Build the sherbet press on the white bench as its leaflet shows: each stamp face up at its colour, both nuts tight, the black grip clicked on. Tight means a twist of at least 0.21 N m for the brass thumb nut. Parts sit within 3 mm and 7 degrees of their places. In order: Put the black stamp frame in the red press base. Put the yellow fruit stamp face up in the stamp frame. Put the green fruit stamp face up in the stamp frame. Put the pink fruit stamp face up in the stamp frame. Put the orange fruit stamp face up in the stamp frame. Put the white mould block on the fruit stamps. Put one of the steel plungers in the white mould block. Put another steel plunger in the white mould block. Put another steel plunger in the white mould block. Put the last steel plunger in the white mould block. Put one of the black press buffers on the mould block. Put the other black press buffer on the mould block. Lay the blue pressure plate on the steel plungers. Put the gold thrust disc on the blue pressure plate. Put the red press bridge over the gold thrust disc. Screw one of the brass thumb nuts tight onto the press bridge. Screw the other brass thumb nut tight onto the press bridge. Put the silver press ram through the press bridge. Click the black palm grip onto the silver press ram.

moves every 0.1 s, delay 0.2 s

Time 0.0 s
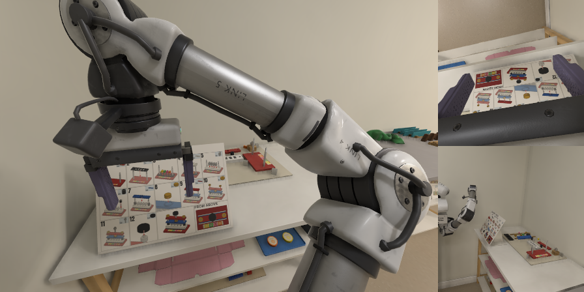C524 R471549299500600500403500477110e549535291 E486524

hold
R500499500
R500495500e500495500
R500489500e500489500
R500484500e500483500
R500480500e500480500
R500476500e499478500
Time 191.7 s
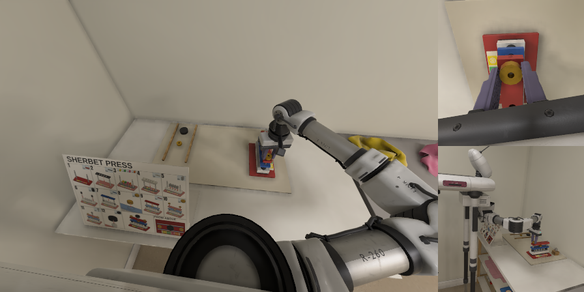C550 R550632343500600500400500493028e589573262 E507550

R500500500500530500500
R500500500500548500500
R500500500500554500500
R500500500500555500500
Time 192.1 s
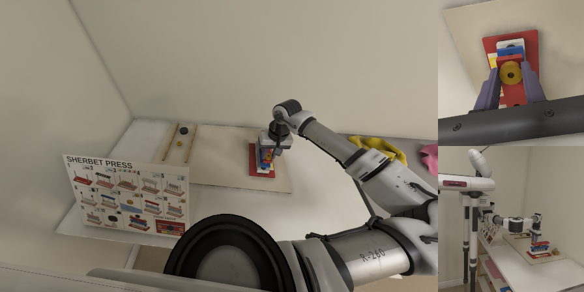C550 R550632343500600500403500523028e589572262 E507550

R500500500500556500500
R500500500500556501500
R500500500500556501500
R500500500500555500500
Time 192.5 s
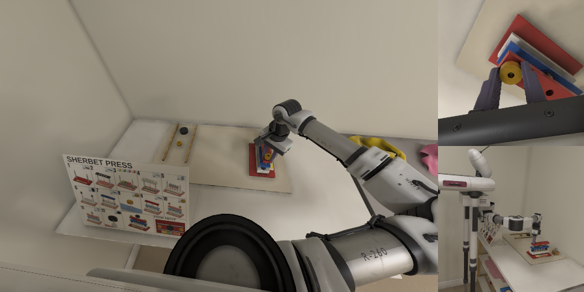C550 R550632343500600500452500588028e589569262 E507550

R500500500500555500500
R500500500500556501500
R500500500500556501500
R500500500500556500500
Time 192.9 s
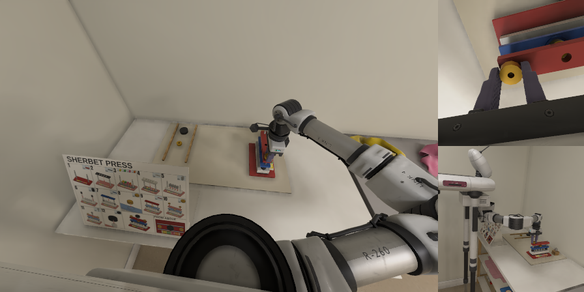C550 R550632343500600500533500594028e589567262 E507550

R500500500499555500500
R500500500500555501500e499496500
R500500501500556501500
R500500501499556501500
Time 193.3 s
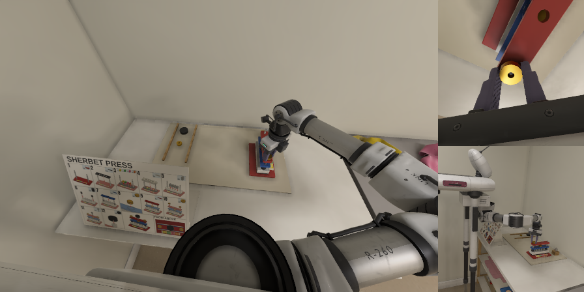C550 R550632343500600500592500538028e589564262 E507550

R500500501499555501500
R500500501500555501500
R500500501500556500500e499494500
R500500501500552500500
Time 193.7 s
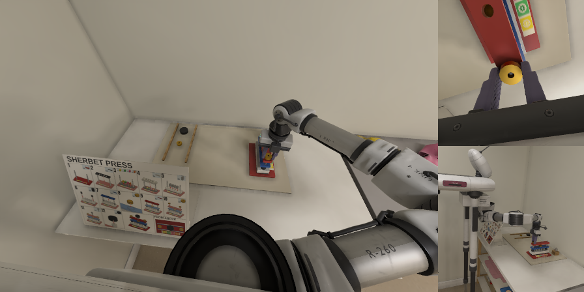C550 R550632343499600500590501457028e588560262 E507550

R500500501500542500500
R500500501500533500500
R500500500500527500500
R500500500500523500500
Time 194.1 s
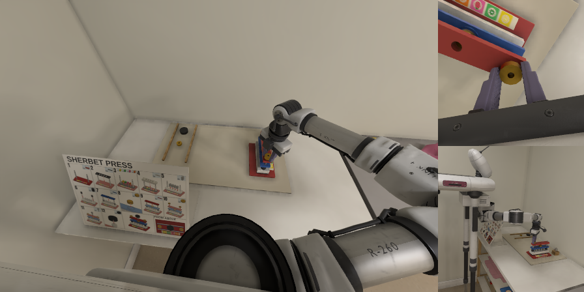C550 R550632343500600500540500408028e587558262 E507550

R500500500500520500500
R500500501500515500500
hold
hold
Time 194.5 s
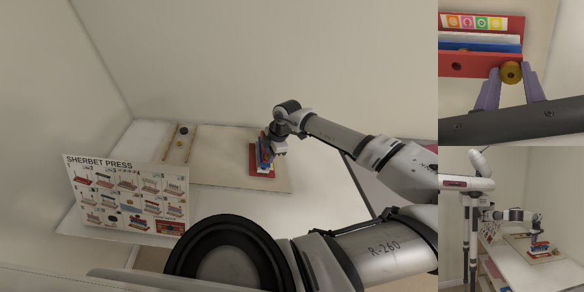C550 R550632343500600500509500400028e587556262 E507550

R500500500500501501510
hold
hold
hold
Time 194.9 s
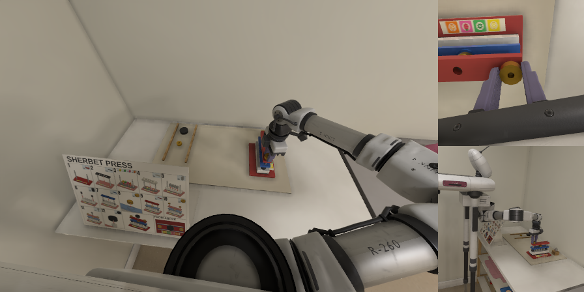C550 R550632343499600500506500400029e587556262 E507550

hold
hold
R496489502500496500500
R489479505500491500500
R475482510500480499500
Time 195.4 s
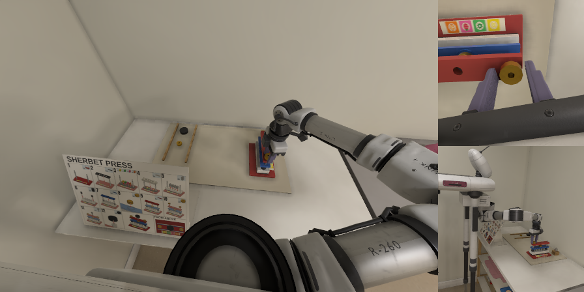C550 R550632343499600500506500400038e587555262 E507550

R463491516500469500500
R457498518500464500500
R457501519500463500500
R457503518500463500500
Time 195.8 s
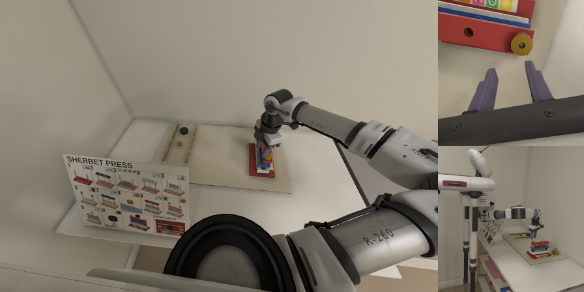C550 R537625348499600500540500409038e583554274 E507550

R457504518500463500507
R457505518500464500500e484513538
R457506518501464500500
R457507518501464500500
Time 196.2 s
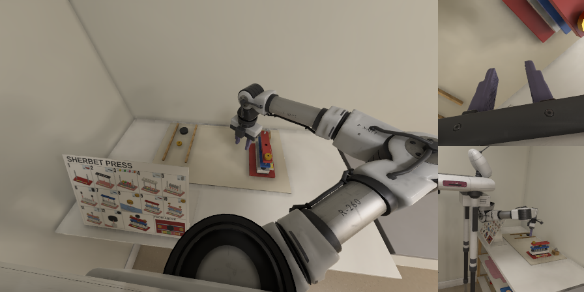C550 R518627356500600499583500445038e577559291 E507550

R457508518500463500500
R457508518500463501500
R457509518500464501500
R457510518501464500500
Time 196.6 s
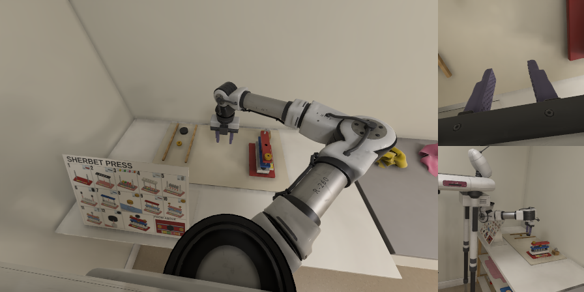C550 R500630364500600499600500497045e566563308 E507550

R457511518501464500500
R458511518501463500500
R458512518501463500500
R457514518500464500500
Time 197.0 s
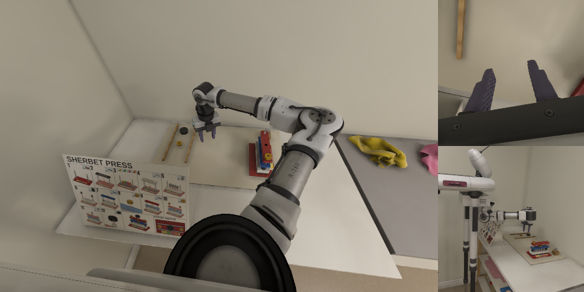C550 R481634372500600499586500550045e551568321 E507550

R457515518500464500500
R457517518501463501500
R458519518501463501500
R460523517501465500500
